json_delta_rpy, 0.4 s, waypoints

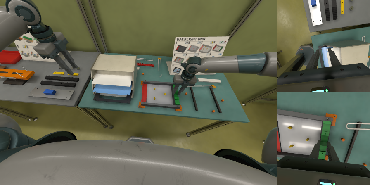R 526 -239 46, -2 0 -100, 0 -100 -1, 30. L 477 419 267, 0 0 -100, 100 0 0, 40. Base. Head 6 57. Camera 125 8 636, 54 5 -84, 10 -100 0

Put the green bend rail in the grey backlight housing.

{"right": {"position": {"x": -1.2, "y": 0.6, "z": -11.4}, "rotation": {"roll": 0.1, "pitch": -0.8, "yaw": 0.0}, "grip": 0.17}, "left": {"position": {"x": 0.3, "y": 0.5, "z": -0.3}, "rotation": {"roll": 0.4, "pitch": -0.1, "yaw": 0.0}}, "base": {"forward": 0.6, "left": 0.1, "turn_left": 0.0}, "head": {"pan": -0.2, "tilt": -0.1}}
